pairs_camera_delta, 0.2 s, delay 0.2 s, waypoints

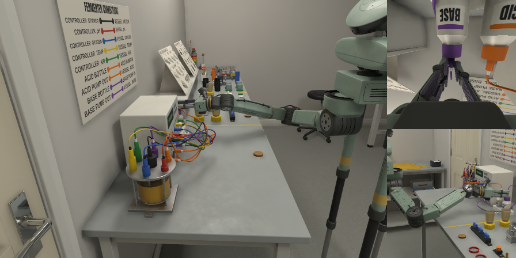R -72 -120 1341, -96 4 29, -26 38 -89, 13. Base. Camera 528, -4 -93 -37

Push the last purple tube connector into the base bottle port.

position x=+0 y=+0 z=+0 rotation rx=-0.2 ry=-0.1 rz=+0.0 grip=+12 | base forward=+0 left=+0 turn_left=+0.0
